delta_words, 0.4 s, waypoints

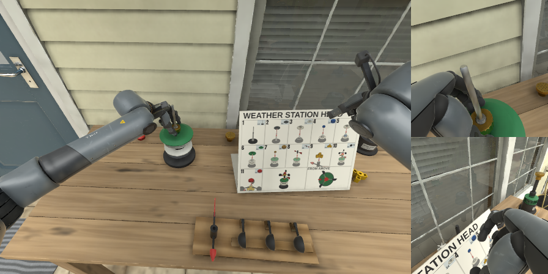R 370 321 432, -29 82 48, 91 9 40, 25, tips 17 18 108, 26 74 109, 6 44 75, -13 40 67. L -116 479 554, 42 91 0, 0 0 -100, 46, tips 17 -15 123, 26 -78 125, 6 -78 125, -13 -40 66. Base. Head 5 44. Camera 1403, 0 69 72, 100 0 0

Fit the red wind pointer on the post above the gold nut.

R right 0 open 1t500500500i500500500m500500500r500500500 L left 60 up 75 away 1 close 1t501501500i500499500m500500500r500500500 B500500500 E498500
